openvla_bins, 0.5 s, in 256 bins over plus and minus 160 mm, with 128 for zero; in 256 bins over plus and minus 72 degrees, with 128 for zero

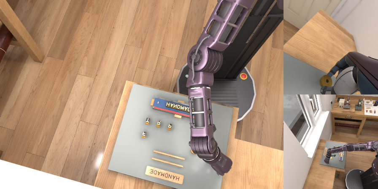R 278 250 993, 0 35 94, 86 48 -18, 11, tips 12 22 104, 13 54 106, 5 37 59, -8 34 53, -17 33 48. Base. Camera 1071, 0 -35 -94

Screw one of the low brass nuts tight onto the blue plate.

114 67 131 128 128 127 0 128 128 128 128 128 128 128 128 125 128 128 126 128 129 126 128 128 128
